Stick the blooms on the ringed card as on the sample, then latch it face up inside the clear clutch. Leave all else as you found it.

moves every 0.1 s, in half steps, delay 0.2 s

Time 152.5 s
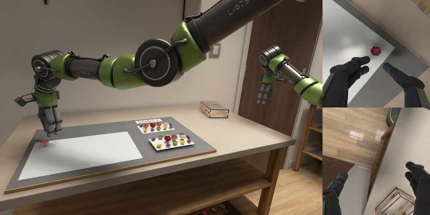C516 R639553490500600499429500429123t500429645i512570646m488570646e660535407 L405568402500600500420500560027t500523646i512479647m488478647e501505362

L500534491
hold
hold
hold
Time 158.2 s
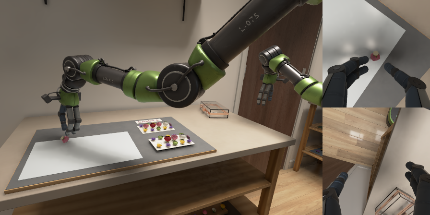C516 R639553490500600499429500429123t500429645i512570646m488570646e660535407 L418569408491599490422499562032t500525646i512476647m488476647e514517364

L496536491
L499524493
hold
hold
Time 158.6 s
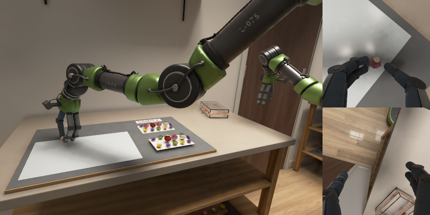C516 R639553490500600499429500429123t500429645i512570646m488570646e660535407 L417575407489598486419499559032t500525646i512476647m488476647e515518365

L503498499
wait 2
Lt500495500i500505500m500505500
L502498501
Lt500495500i500505500m500505500
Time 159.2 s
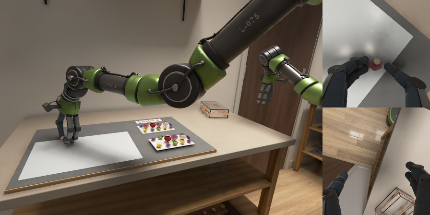C516 R639553490500600499429500429123t500429645i512570646m488570646e660535407 L417576406489598486419499559032t500525646i512476647m488476647e515517365

Lt500495500i500505500m500505500
Lt500495500i500505500m500505500
Lt500500499i500501500m500505500
L503494499t500501500m500505500
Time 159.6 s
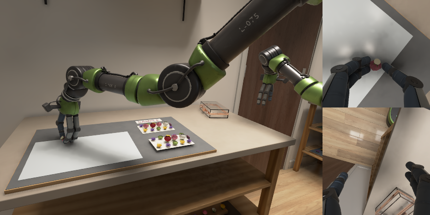C516 R639553490500600499429500429123t500429645i512570646m488570646e660535407 L417576407489598486419499559022t500520646i512480647m488481647e514517365

L503490499i500500499m500505500
L503482499m500506500
L504474497t500498499i500502499m500501499
L504478497t500495498i500504499m500502499
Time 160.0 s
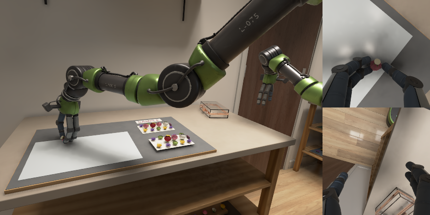C516 R639553490500600499429500429123t500429645i512570646m488570646e660535407 L417576407489598486419499559020t500521646i512481647m488486647e515517365

hold
hold
hold
L507482499506500497500m500503499
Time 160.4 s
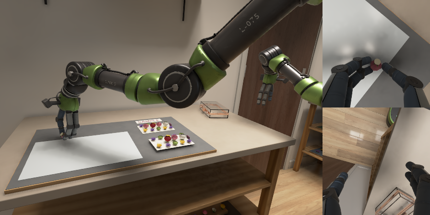C516 R639553490500600499429500429123t500429645i512570646m488570646e660535407 L417573407489598487419499559018t500520645i512482646m488487647e515518365

L511472497514500491500
L514470496523500483500
L514480496529500475500
L514490496535500473500
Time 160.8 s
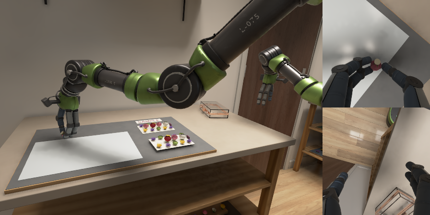C516 R639553490500600499429500429123t500429645i512570646m488570646e660535407 L417571407491599489419499559018t500520645i512482646m488487647e515518364

L515496497536500471500
L518498496537500470500
L518498496537500470500
L518498496538500471500
